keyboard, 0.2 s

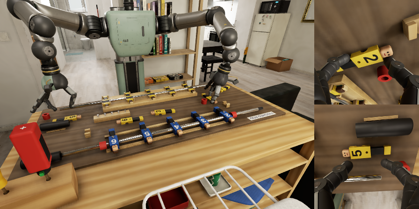R -413 338 627, 0 100 0, -94 0 -33, 48, tips 0 -33 145, 23 102 129, 0 32 146, -23 101 131. L 287 394 809, -25 97 4, -14 0 -99, 58, tips 0 39 145, 23 -99 132, 0 -37 147, -23 -99 132. Base. Camera 424, -1 47 88, 100 2 0

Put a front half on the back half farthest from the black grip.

R> z23 thumb 0 -7 0 middle 0 7 0 L> r2 x22 thumb 0 -13 -2 index 0 6 5 middle 0 16 -3 ring 0 6 6
